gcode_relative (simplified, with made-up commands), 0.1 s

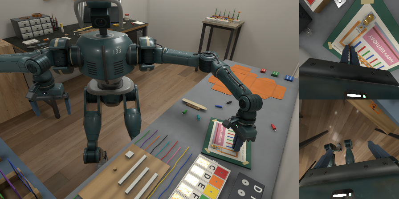R 364 -204 132, 0 0 -100, 0 -100 0, 110. L 543 527 28, 12 -2 -99, -99 3 -12, 6. Base. Camera 1031 80 635, -81 13 -57, 14 99 3

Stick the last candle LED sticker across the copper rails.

T2 G91 G1 X-2.7 Y-0.4 Z-0.5 A0.4 B1.3 C-0.1 S7.8
